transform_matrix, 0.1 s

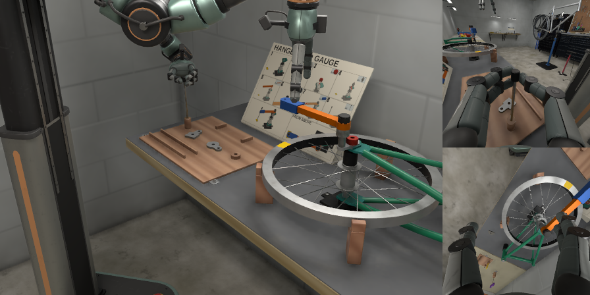R 619 -135 1159, 0 0 -100, 0 100 0, 126, tips 0 -75 146, 12 74 147, -12 74 147. L 204 371 978, 34 -94 -9, -94 -34 0, 5, tips 0 11 145, 12 -13 147, -12 -11 146. Base. Camera 687 -1057 1461, -22 87 -44, 97 23 -2
right matrix: -1.000 0.001 -0.003 0.619 0.001 1.000 -0.001 -0.135 0.003 -0.001 -1.000 1.159; gripper: 0.126; thumb: 0.000 -0.075 0.146; index: 0.012 0.074 0.147; middle: -0.012 0.074 0.147
left matrix: 0.030 -0.939 0.342 0.204 -0.081 -0.343 -0.936 0.371 0.996 0.000 -0.087 0.978; gripper: 0.005; thumb: 0.000 0.011 0.145; index: 0.012 -0.013 0.147; middle: -0.012 -0.011 0.146
base: 0.000 0.000 0.000

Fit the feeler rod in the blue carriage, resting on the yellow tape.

right matrix: -1.000 0.001 -0.003 0.619 0.001 1.000 0.000 -0.135 0.003 0.000 -1.000 1.159
left matrix: 0.029 -0.939 0.341 0.205 -0.082 -0.343 -0.936 0.371 0.996 -0.001 -0.087 1.003; gripper: 0.000; thumb: 0.000 -0.003 0.139; index: 0.012 0.000 0.142; middle: -0.012 0.000 0.142
